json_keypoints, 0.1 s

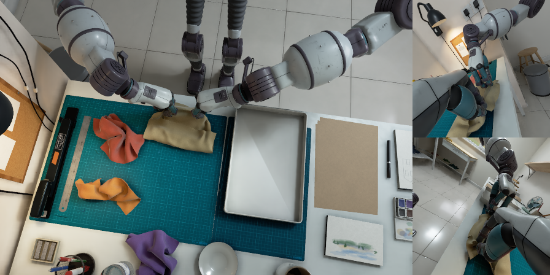R 536 -120 37, 0 5 -100, 7 100 5, 0, tips 22 51 151, 30 70 154, 6 70 153. L 534 18 59, 4 -28 -96, -38 88 -27, 0, tips 19 -49 154, 30 -59 154, 6 -63 155. Base. Camera 924 79 1038, -29 -3 -96, -14 99 1
{"right": {"points": [536.1, -125.8, 156.7, 535.8, -130.0, 36.4, 537.2, -110.0, 37.3], "thumb": [21.9, 50.7, 150.8], "index": [29.8, 69.6, 153.7], "middle": [5.7, 69.6, 153.3]}, "left": {"points": [529.4, 51.8, 173.9, 530.1, 26.8, 56.1, 537.6, 9.1, 61.6], "thumb": [19.4, -48.9, 154.3], "index": [29.7, -59.5, 153.7], "middle": [5.5, -62.9, 155.3]}, "base": [0.0, 0.0, 0.000]}

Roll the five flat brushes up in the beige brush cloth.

{"right": {"points": [539.3, -133.9, 164.2, 535.5, -134.3, 43.9, 537.5, -114.1, 45.5], "thumb": [22.8, 55.6, 149.1], "index": [29.5, 63.7, 151.7], "middle": [5.8, 68.9, 152.8]}, "left": {"points": [529.4, 52.0, 173.7, 530.0, 27.0, 55.9, 537.6, 9.3, 61.4], "thumb": [22.6, -65.1, 149.3], "index": [29.0, -52.9, 151.3], "middle": [6.4, -58.1, 152.3]}, "base": [0.1, 0.2, 0.000]}
